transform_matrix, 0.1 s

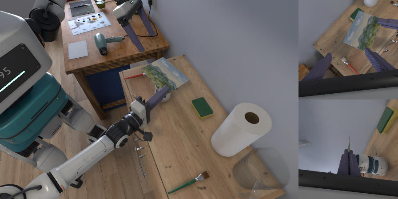R 525 280 165, 29 96 0, 1 0 -100, 2. L 371 430 252, 48 3 -88, 7 -100 0, 108. Camera 642 -98 673, -25 50 -83, 91 42 -2
right matrix: 0.956 0.007 0.295 0.525 -0.295 0.000 0.956 0.280 0.006 -1.000 0.002 0.165; gripper: 0.002
left matrix: 0.876 0.071 0.477 0.371 0.063 -0.997 0.033 0.430 0.478 0.001 -0.878 0.252; gripper: 0.108

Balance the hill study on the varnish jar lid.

right matrix: 0.956 0.006 0.295 0.525 -0.295 0.002 0.956 0.281 0.005 -1.000 0.004 0.160; gripper: 0.000
